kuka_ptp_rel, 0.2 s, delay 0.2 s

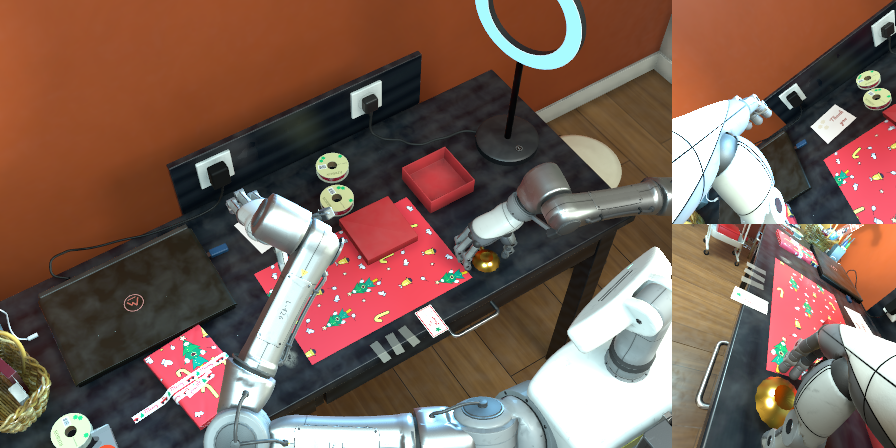R joints 44 54 -47 134 67 -67 10, 499 -98 25, 0 0 -100, 34 94 0, 70, tips 12 8 134, 25 94 136, 6 94 136, -11 96 131. L joints 59 76 -22 121 76 -98 52, 595 350 308, 0 0 -100, -100 0 0, 104, tips 6 38 116, 25 -143 111, 7 -143 112, -12 -143 108. Torso joints 553. Camera -292 665 1639, 52 -27 -81, -51 -86 -4

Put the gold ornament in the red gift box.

R: PTP_REL {A1 -0.02, A2 -0.04, A3 -0.03, A4 -0.06, A5 -0.04, A6 0.02, A7 -0.04}
R: GRIP(67.7)
R: SET_thumb({thumb_x 0.7, thumb_y 3.5, thumb_z 0.1})
R: SET_index({index_x 0.0, index_y -2.9, index_z 0.3})
R: SET_middle({middle_x 0.0, middle_y -3.9, middle_z 0.0})
R: SET_ring({ring_x 0.0, ring_y -3.3, ring_z 0.0})
